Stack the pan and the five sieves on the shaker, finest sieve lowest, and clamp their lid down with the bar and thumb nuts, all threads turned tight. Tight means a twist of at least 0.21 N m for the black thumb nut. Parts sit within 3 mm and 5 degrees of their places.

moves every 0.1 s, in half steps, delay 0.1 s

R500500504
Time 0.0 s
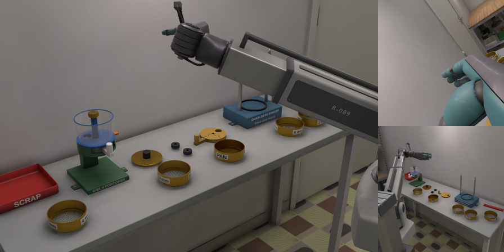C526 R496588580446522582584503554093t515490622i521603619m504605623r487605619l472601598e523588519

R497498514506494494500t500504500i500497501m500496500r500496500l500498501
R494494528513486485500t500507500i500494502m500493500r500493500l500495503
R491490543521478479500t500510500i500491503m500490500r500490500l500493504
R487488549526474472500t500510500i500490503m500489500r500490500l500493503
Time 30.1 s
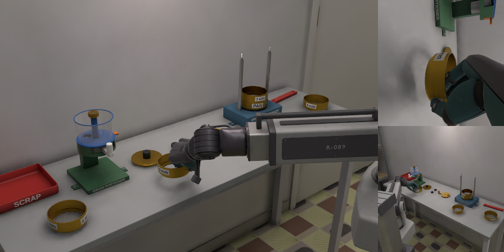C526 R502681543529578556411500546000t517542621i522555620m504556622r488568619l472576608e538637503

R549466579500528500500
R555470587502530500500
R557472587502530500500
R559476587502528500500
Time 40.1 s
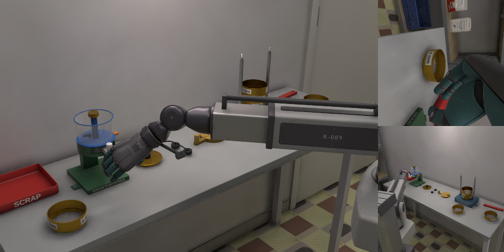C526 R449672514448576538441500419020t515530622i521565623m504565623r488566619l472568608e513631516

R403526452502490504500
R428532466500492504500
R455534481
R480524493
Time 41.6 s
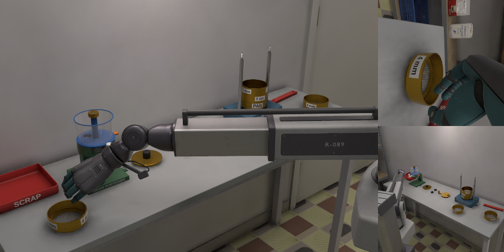C526 R426680503443574535448500415020t515530622i521565623m504565623r488566619l472568608e492639509

R508544507t501510497i500496499m500497499r500498500
R504538504t500501500i500499500m500499500
R500522502t500503500
Rt501509497i499495499m500497499
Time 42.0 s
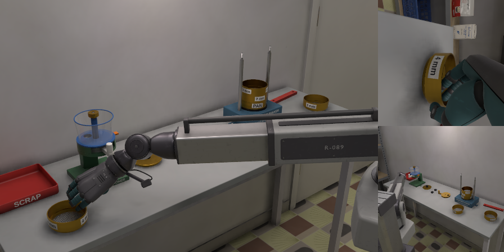C526 R428688504442574534448500414012t516536620i521563622m504563622r488563619l472565608e493646510

R500500502t500498501i500500501m500500501
Ri500500501
Rt499495502i500496499m500499500r500503500l500501500
Rt502513497i500490498m500493498r500505500l501507500
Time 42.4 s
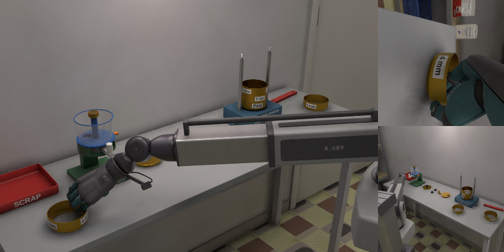C526 R428689504443574534448500414012t516536621i521563623m504562623r488563619l472565608e493647510

Ri500490497
Ri500490497m501493498l501506500
Rt502514495i500490497m501493498l500504500
Rt503518492l500504500
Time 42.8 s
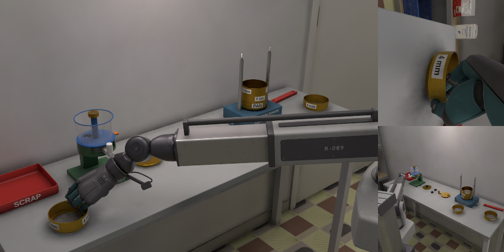C526 R428689504443574534448500414000t517542621i521555621m504557622r488568619l473572608e493647510

Rm500492497l499503500
Ri499491497m500491496
hold
hold
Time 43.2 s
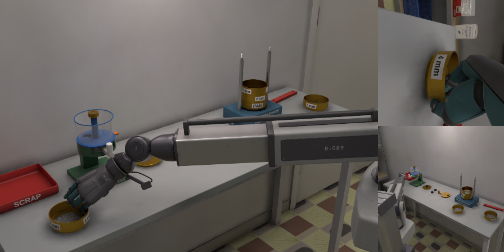C526 R428689504443574535448500414000t517542621i522554621m504556622r488568619l472575608e493647510

R500484502
R500470502
R500464502
R500466502
